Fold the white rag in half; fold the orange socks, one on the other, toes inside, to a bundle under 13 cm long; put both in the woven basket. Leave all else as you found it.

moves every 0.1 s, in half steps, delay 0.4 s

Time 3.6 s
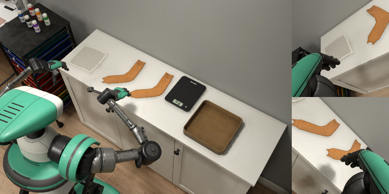C554 R448841488500600500545500590096t515488623i521606624m504606625r487607622l472604602e488821404 L364833530500600500456500410096t515512623i521394624m504394625r487393622l472396602e285829484

hold
B502501499
B506505498
B511509496
B517514493
B523518490
B528522489
B532525487
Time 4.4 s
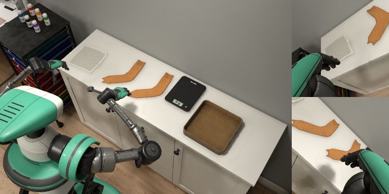C554 R448841489500600500545500589096t515488623i521606624m504606625r487607622l472604602e488821405 L365832531500600501456501410096t515512623i521394624m504394625r487393622l472396602e285829485

B536527486
B538529485
B540531484
B541532483
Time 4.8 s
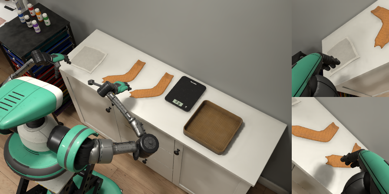C554 R448841500500600500548500588096t515488623i521606624m504606625r487607622l472604602e485822413 L366833545500600501454500411096t515512623i521394624m504394625r487393622l472396602e285829499

B542532483
R500500500 L500500500 B541531484
B539529485
B536528486
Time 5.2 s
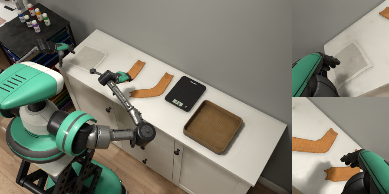C554 R449841519500600500552500585096t515488623i521606624m504606625r487607622l472604602e481821432 L369833569500600501449500414096t515512623i521394624m504394625r487393622l472396602e286829529

B533526487
B529523488
B524519490
B519515492
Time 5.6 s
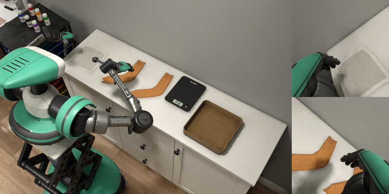C554 R451841535500600500556500583096t515488623i521606624m504606625r487607622l472604602e479822444 L373833587500600500445500416096t515512623i521394624m504394625r487393622l472396602e288829548

B514510494
B508506497
hold
hold
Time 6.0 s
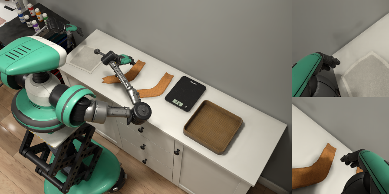C554 R452841547500600499558500581096t515488623i521606624m504606625r487607622l472604602e478822456 L376833602500600500443500418096t515512623i521394624m504394625r487393622l472396602e290829567

hold
hold
hold
E499501
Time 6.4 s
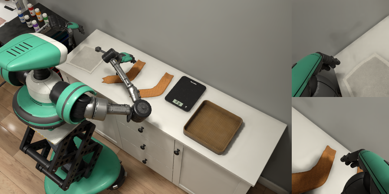C554 R452841550500600500559500581096t515488623i521606624m504606625r487607622l472604602e477822460 L377833605500600500442500419096t515512623i521394624m504394625r487393622l472396602e291829573

E489514
E469538
E449562
E441571
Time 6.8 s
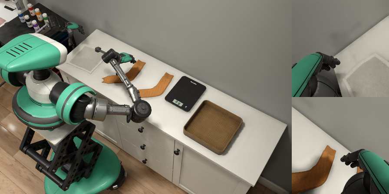C554 R453841550500600500559500581096t515488623i521606624m504606625r487607622l472604602e477822460 L377833605500600500442500419096t515512623i521394624m504394625r487393622l472396602e291829573

E453558
hold
hold
hold
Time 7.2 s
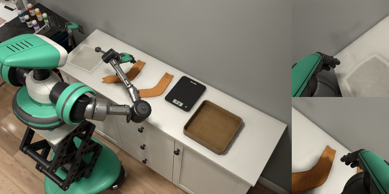C554 R452841549500600500559500581096t515488623i521606624m504606625r487607622l472604602e477822460 L377833605500600500442500419096t515512623i521394624m504394625r487393622l472396602e291829573

hold
hold
hold
R499500501 L500500500m500501500r500501500
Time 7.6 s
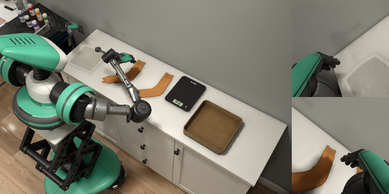C554 R452841549500600500559500581096t515488623i521606624m504606625r487607622l472604602e477822460 L377833605500600500442500419096t515512623i521394624m504394625r487393622l472396602e291829573

R491504513500498500500t500506501i500494501m500494500r500494500l500496502 L500506506499502499500t500494501i500506501m500506500r500506500l500504502
R483508528501494501500t500511501i500489501m500488500r500488500l500491504 L502514513t500489501i500511501m500512500r500512500l500509504
R473512541500492503500t500511501i500488501m500488500r500488500 L502520518499504499500t500489501i500512501m500512500r500512500l500508504
R470516548500490503500t500512500i500488500m500488500r500488500 L504524520497506497500t500488500i500512500m500512500r500512500
R465516552503490503500t500512500i500489500m500488500r500488500l501495503 L504528522497506497500t500488500i500511500m500512500r500512500l501505503
R465518552503490503500t500512500i500489500m500488500r500488500l501491503 L504530525497506497500t500488500i500511500m500512500r500512500l501510503
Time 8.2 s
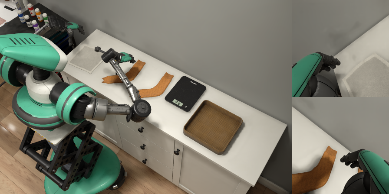C554 R451842551500600500558500581096t515491624i521602625m504603625r488603622l472602604e477822461 L377834606500600500441500419096t515509624i521398625m504397625r488397622l472398604e291829573

R465518552502490504500t500513500i500489500m500488500r500488500l501486503 L505532527497506497500t500487500i500511500m500512500r500512500l500510502
R464518554502488504500t500511500i500488500m500488500r500488500l500484501 L505532527497506497500t500489500i500512500m500512500r500512500l500510501
R466516555503488503500t500510500i500490500m500490500r500494500l500488500 L505532527497506497500t500490500i500510500m500507500r500506500l499506499
R464516554503490503500t500502500i500494500m500495500r500495500l500496500 L505532527497506494500t500498500i500506500m500505500r500505500
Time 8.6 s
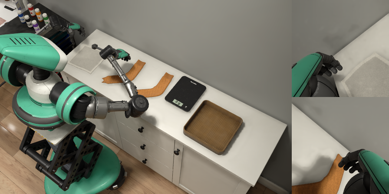C554 R444846563498600500551501586062t515508624i521585626m504585625r488585622l472592608e473825472 L378840611502600497438499422061t515492624i521415626m504415625r488415622l473409608e289831571

R464518554502490504500t500502500m500497500r500497500l500497500e478500542 L505532527497506494500t500498500i500503500m500503500r500503500l500507499
R464518554502490504500t500499500i500499500m500499500 L504532528497506497500t500501500m500501500l500504500
R465518552503490503500t500506499i500496499m500498499 L504532528497506497500t500493499i500504499m500502499l500504500
R467518554503490503500t500502500i500499500m500499500 L505532527497506497500t500498500i500500499m500501500
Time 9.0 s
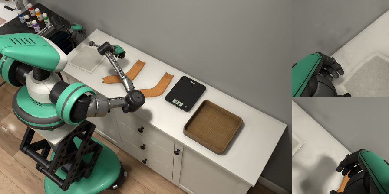C554 R437849574495600501545502589039t515519624i521573626m504573625r488575622l473576609e469827480 L379846616503600495434499425039t515481624i521427626m504426625r488425622l473420610e290832570

R466518555502490504500t500505500i500498500m500498500 L504532525497506497500t500496500i500502500
R464516554502490504500t500500501i500502500m500500501 L505532524498506496500t500501500i500498500
R465516552503488503500 L504536522498506496500
R465518552503488503500t500499500m500501500 L502538518497506497500
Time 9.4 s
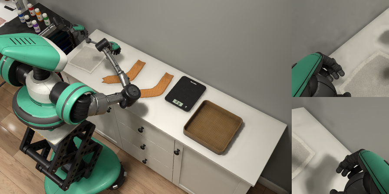C554 R428854587492600501537502593033t515522624i521569625m504571625r488572622l473574609e461827491 L380855623506599492430498428032t515477624i521431625m504428625r488428622l472426609e291834569

R465518552503490503500 L502538515497504497500
R467518554503490503500 L502536513
R468526552502490504500 L502534507
R472534545502490504500 L502530504
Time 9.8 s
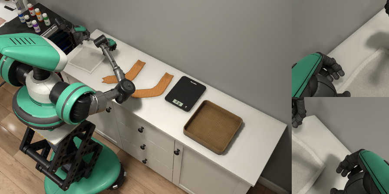C554 R422858597490599501530502595033t515523625i521571625m504571626r488572622l473574609e456827498 L381861628507599490427498431034t515478624i521429625m504429625r488428622l472426609e293836569

R479542532e472500518 L501526501
R487546520503498500500e481504509 L500520500
R495540509 L499516499
R497532503 L500512500
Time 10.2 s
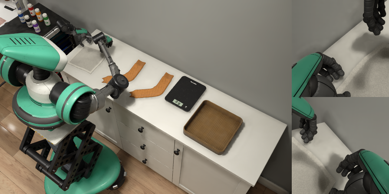C554 R414864610486599500521503598034t515523624i521571625m504571625r488572622l473574609e445826507 L382870630508599488426498432034t515478624i521429625m504429625r488428622l472426609e295838568

R500526500 L500510500
R500518500 L500508500
R500508500 L500506500
hold
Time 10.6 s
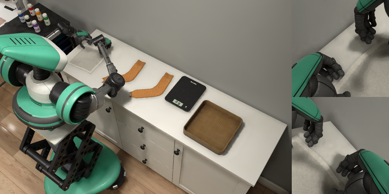C554 R412872613486599501520502598034t515523624i521571625m504571625r488572622l473574609e442827508 L382874630508599488426498432034t515478624i521429625m504429625r488428622l472426609e295839567

L500500497
Lt500499500
hold
R500502500 L500504500
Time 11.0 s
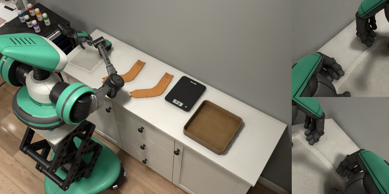C554 R411875613487599501520502598034t515523624i521571625m504571625r488572622l473574609e441828508 L382875630508599489426498432034t515478624i521429625m504429625r488428622l472426609e295840567

R500508500 L500508500
R500508500 L500510500t499500501
hold
Li500500501m499499501
hold
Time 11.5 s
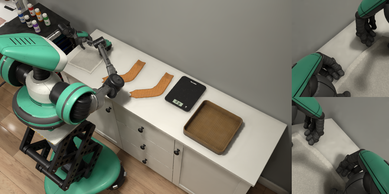C554 R412875613486599501520502598034t515523624i521571625m504571625r488572622l473574609e441828508 L382875630508599489426498432034t515478624i521429625m504429625r488428622l472426609e295840567

Lm499498501
R500504500t500499500
R500508500 Lm500498501
R501510501 Lt500500499
Lm500498501
R500508500499500501500 Li500499499
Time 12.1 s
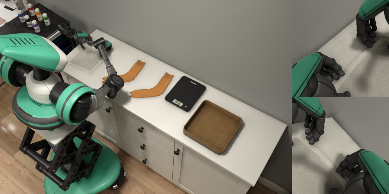C554 R412876613486599501520501598034t515523624i521571625m504571625r488572622l473574609e440829508 L382875630508599489426499432033t515478625i521429626m504429625r488428622l472426609e295840567

Rt499499500
Rt499500500r500499500l500499500 Li500502499m500499501r500501500l500501500
Rt500504500i500496500m500496500r500495500l500495500 L497508500t500496501i500503501m500504501r500505500l500505500
R500508497 L496508499
Rt500505500r500495500l500495500 Lt500496500i500504500r500505500l500505500
